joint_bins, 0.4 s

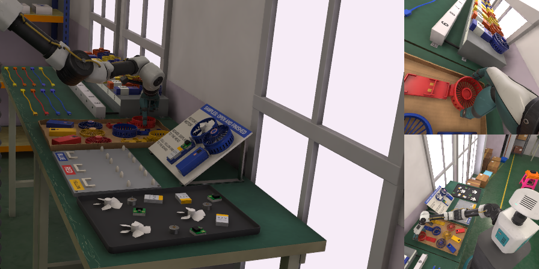R joints 27 42 58 63 -66 -50, 502 -523 34, 0 0 -100, 92 40 0, 85, tips 13 0 124, 24 98 125, 7 103 125, -10 40 64, -21 39 57. Torso joints 454. Base. Camera -1591 -1340 645, 93 26 -28, 29 -95 9

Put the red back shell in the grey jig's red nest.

111 158 172 158 105 140 179 129 128 128 128 127 129 128 128 128 128 128 125 128 128 125 128 128 128 128
